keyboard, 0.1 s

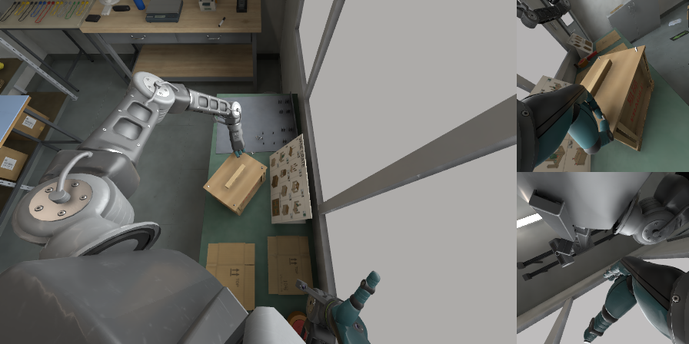R 182 306 -103, 33 -72 62, -31 -70 -65, 96, tips 15 -12 123, 21 106 124, 4 106 125, -13 107 122. L -110 806 430, 0 100 3, -26 -3 97, 1, tips 22 -37 104, 18 -62 108, 6 -43 71, -10 -41 65. Base. Head 45 69. Camera 1013, 0 93 36, 100 0 0

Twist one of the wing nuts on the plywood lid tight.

L> r2 q7 z7 thumb -1 1 0 middle 0 0 1
